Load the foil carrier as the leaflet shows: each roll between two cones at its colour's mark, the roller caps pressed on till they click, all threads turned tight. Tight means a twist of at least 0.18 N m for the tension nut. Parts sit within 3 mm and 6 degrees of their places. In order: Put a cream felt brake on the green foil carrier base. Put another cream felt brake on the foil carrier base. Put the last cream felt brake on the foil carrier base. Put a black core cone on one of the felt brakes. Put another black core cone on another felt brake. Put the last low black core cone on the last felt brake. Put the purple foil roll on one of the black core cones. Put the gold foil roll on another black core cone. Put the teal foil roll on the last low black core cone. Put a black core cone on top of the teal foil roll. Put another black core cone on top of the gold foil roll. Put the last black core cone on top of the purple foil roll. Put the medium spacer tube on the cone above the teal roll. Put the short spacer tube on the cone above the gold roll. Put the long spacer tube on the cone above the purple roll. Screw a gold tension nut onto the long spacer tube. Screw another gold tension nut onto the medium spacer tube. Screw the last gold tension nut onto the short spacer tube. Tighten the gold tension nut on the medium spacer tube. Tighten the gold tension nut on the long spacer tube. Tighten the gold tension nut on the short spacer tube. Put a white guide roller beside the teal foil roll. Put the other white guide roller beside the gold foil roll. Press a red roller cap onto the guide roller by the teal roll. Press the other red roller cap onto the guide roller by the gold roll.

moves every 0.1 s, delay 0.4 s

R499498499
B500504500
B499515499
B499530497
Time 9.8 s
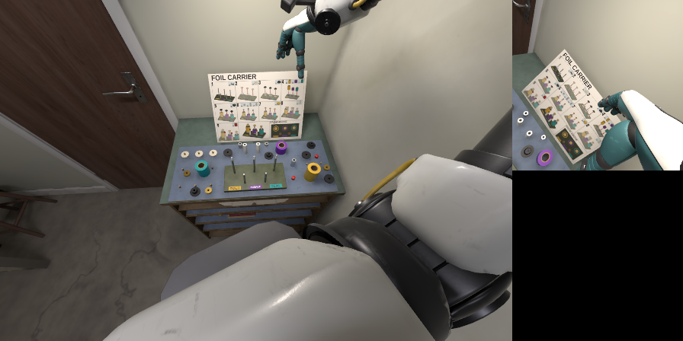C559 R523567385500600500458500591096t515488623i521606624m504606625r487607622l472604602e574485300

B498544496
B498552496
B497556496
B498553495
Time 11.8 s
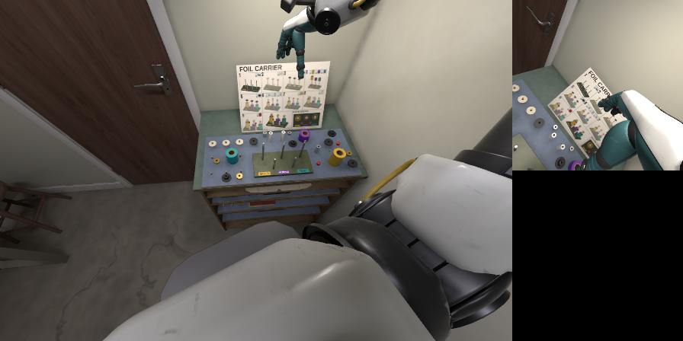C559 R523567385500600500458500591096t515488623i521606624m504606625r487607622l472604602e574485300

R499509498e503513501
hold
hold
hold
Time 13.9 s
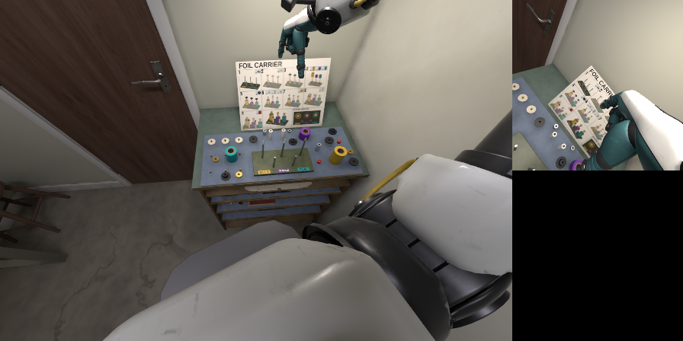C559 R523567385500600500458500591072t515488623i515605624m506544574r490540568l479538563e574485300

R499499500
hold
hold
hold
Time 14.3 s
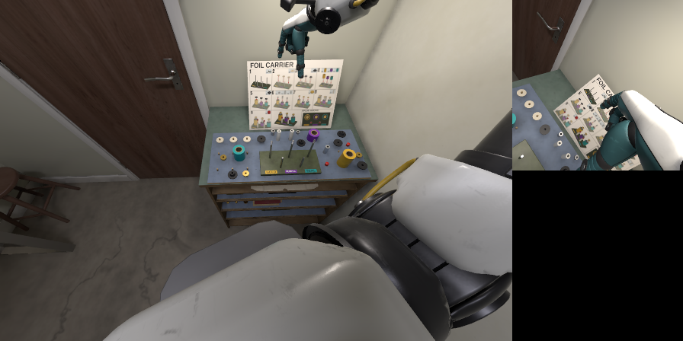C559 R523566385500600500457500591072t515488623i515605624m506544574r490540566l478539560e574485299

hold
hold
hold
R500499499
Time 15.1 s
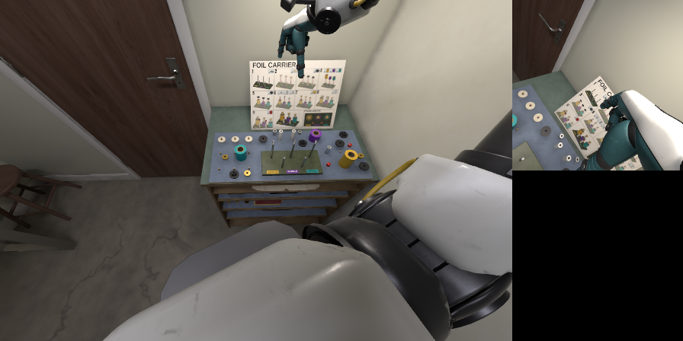C559 R523567385500600500458500591072t515488623i515605624m506544574r490540566l478539560e574485300

R507497501500502501500
R510497502500502501500
R512499502500502502500
R513499502500502502500
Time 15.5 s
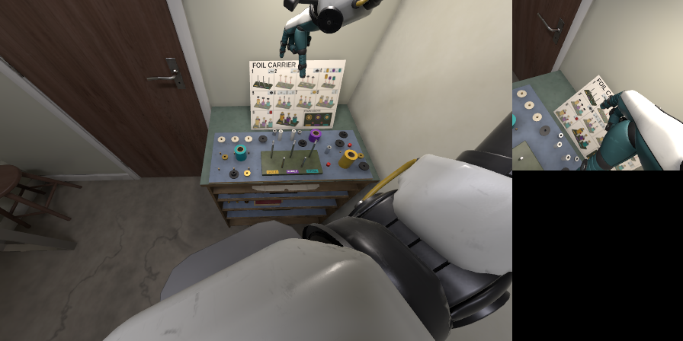C559 R525567385499600500458500591072t515488623i515605624m506544574r490540566l478539560e575486300

R515500503500502502500
R516501503500503502500
R517502502500503503500
R517503502500503503500
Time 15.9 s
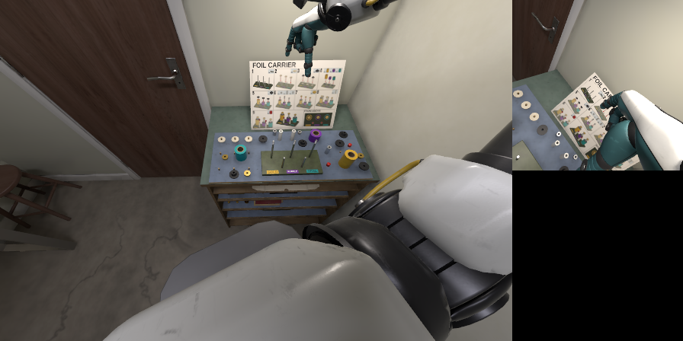C559 R529566386497600499461499592072t515488623i515605624m506544574r490540566l478539560e581490299

R518505502499503503500
R518508502498503503500
R518510502498503504500
R517512501498503504500
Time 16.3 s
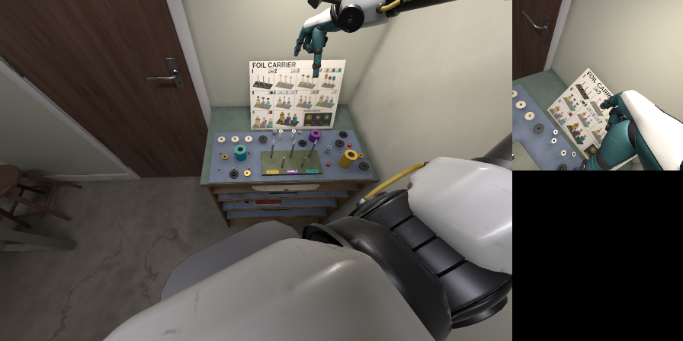C559 R536567388493600500464498593072t515488623i515605624m506544574r490540566l478539560e590498299

R516515501498503504500
R514517500497503504500
R512519500496503505500
R509521499496502505500
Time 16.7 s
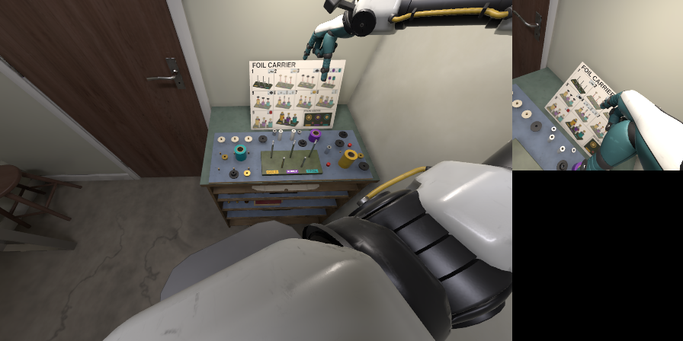C559 R544571389487599498468498595072t515488623i515605624m506544574r490540566l478539560e599510298

R506524499496501504500
R502526498496501505500
R500526499496501505500
R496528500497500506500e494567504
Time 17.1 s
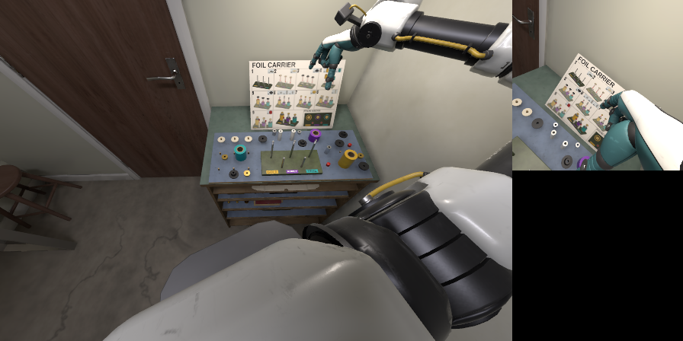C559 R549579389480598494473501596072t515488623i515605624m506544574r490540566l478539560e606528298

R494528502498498505500
R488529504499497505500
R487528504499497504500
R482529504499496504500
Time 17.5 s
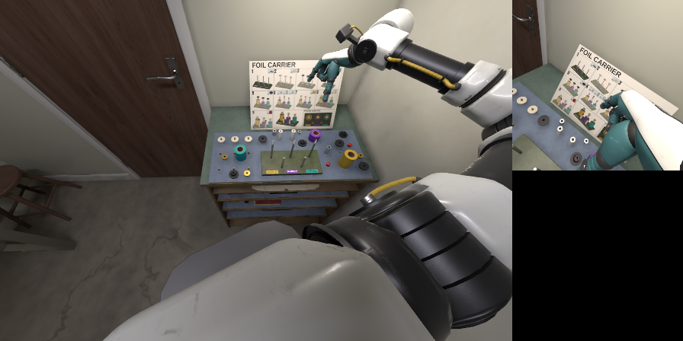C559 R551590389473596489474504596072t515488623i515605624m506544574r490540566l478539560e608545298

R479528503499495504500
R474529502499495504500
R472527502499495503500
R468526500499494503500
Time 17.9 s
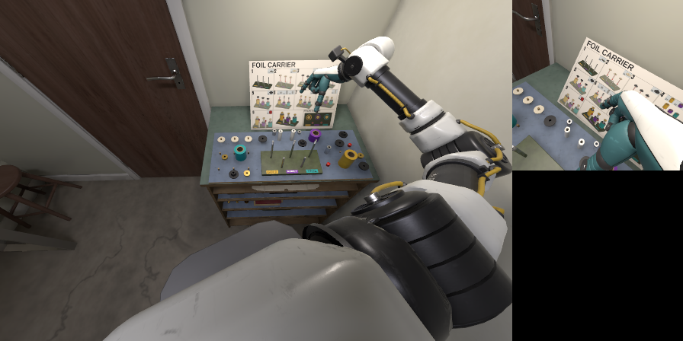C559 R546602390466593485469504595072t515488623i515605624m506544574r490540566l478539560e602571301

R464524499499494503500
R461522497499493503500
R459519496499493503500
R458517494499492503500
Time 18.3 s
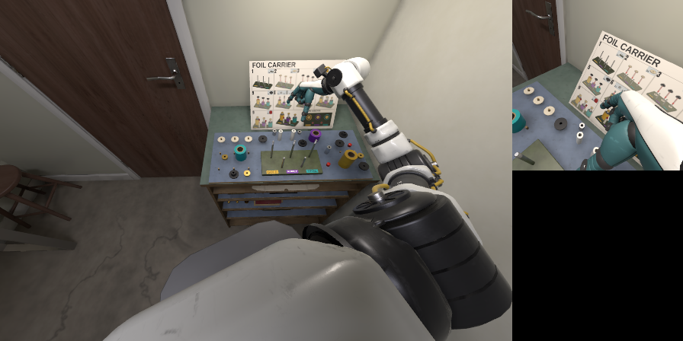C559 R536615392463591481462504592072t515488623i515605624m506544574r490540566l478539560e589589304

R457514493499492503500
R457512492499492503500
R458509491499492503500
R459507490500492502500
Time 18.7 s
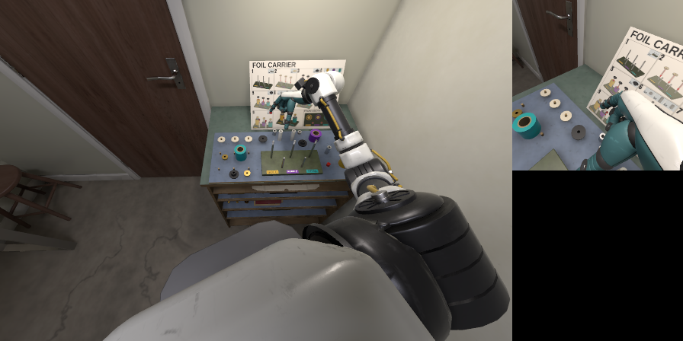C559 R520624390460588475453504588072t515488623i515605624m506544574r490540566l478539560e573601306

R461505489500493502500
R462503489499493502500
R465501490499493502500
R468500490500493502500
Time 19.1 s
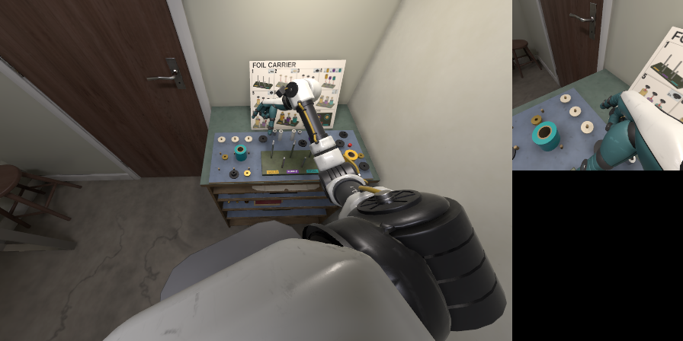C559 R502629387460586469442503582072t515488623i515605624m506544574r490540566l478539560e557608308

R472499490500494502500
R475498490500495501500
R479498492500496501500
R483498493500496501500
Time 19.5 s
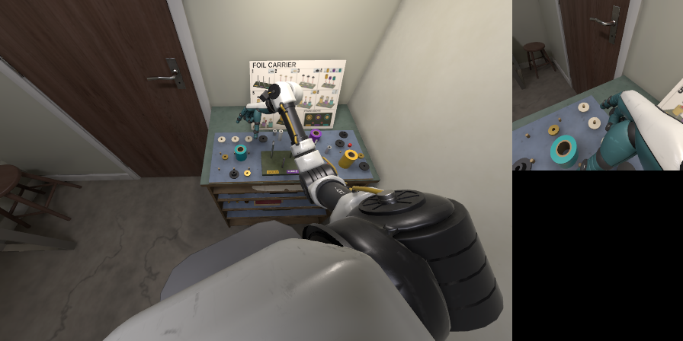C559 R487631383461585464434502575072t515488623i515605624m506544574r490540566l478539560e544610308

R487498494
R491498496501498500500
R495498497
hold
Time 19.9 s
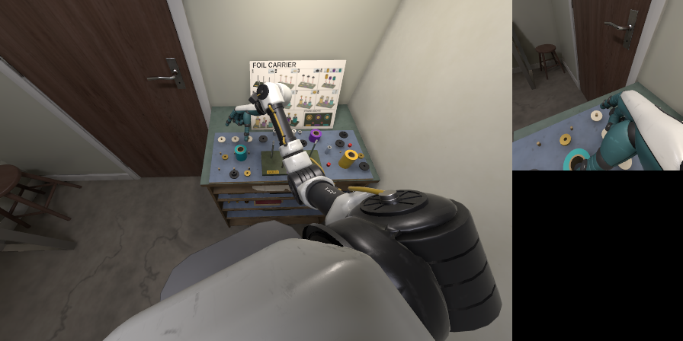C559 R478631380462584461429501570072t515488623i515605624m506544574r490540566l478539560e535611308

hold
hold
hold
hold
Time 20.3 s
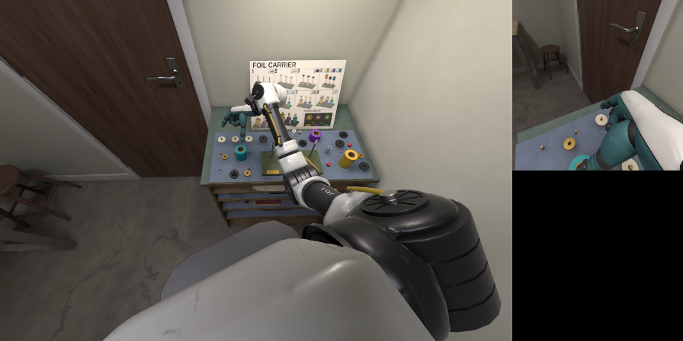C559 R475631379463584461427500569072t515488623i515605624m506544574r490540566l478539560e532611308

R499497498
hold
R499497498
R500498498
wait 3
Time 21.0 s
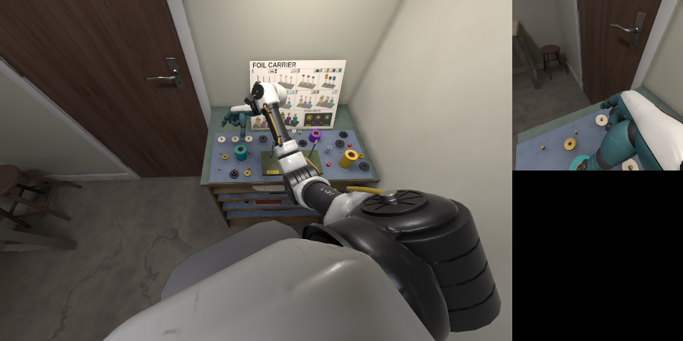C559 R475631379463584461427500569072t515488623i515605624m506544574r490540566l478539560e532611308

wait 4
R499499503t500508502i500486502
R499502508t500512502i500483502
R499513517t500511501i500485501
R499526523t500511500i500489500
R498533525500500500500t500509500i500490500
R498536524t500510500i500496500
R499532517t500510500i500496500
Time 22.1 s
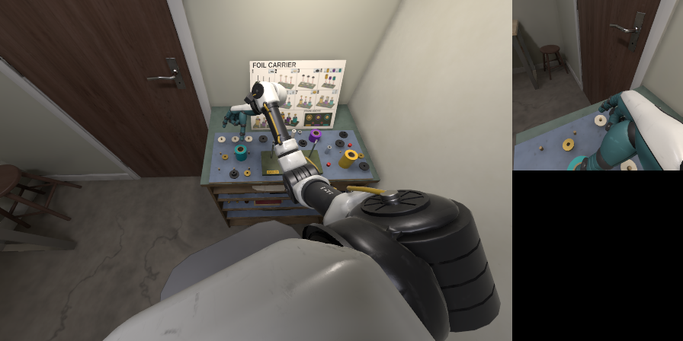C559 R475631380463584461427500569059t515494625i515593626m506544574r490540566l478539560e531610309

R500527509501501500500t500508500i501490499m500500499r500500499l500501499
R500517503t500502500i500498500m501500500r500501500l500501500
R500507500t500500499i500498500r500500501
Rt500501499i500504500m500500501r500500501
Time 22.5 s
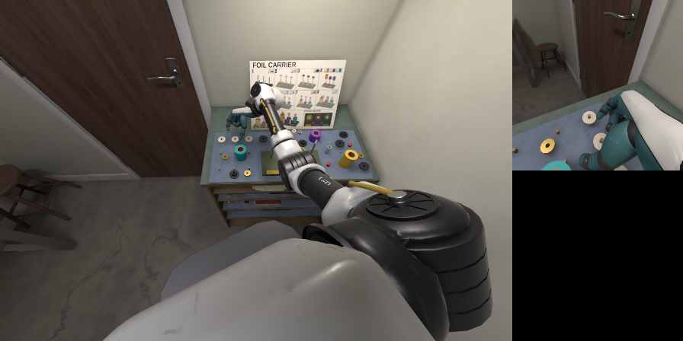C559 R474644390463583459427500568040t515507625i515581626m506544574r490540566l478539560e527602316

Rt500501500i500502500
hold
R499502499
R499509499
